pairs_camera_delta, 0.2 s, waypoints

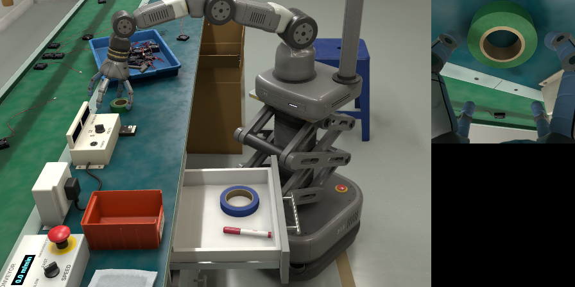R -315 -131 1427, -25 89 39, -27 32 -91, 111, tips 0 -63 123, 62 0 123, 0 62 123, -62 0 123. Camera 954, -5 -84 -55

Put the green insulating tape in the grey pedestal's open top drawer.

position x=-3 y=+6 z=+2 rotation rx=-0.1 ry=-0.1 rz=+0.1 grip=-24 thumb thumb_x=+0 thumb_y=+13 thumb_z=+0 index index_x=-12 index_y=+0 index_z=+0 middle middle_x=+0 middle_y=-12 middle_z=+0 ring ring_x=+12 ring_y=+0 ring_z=+0
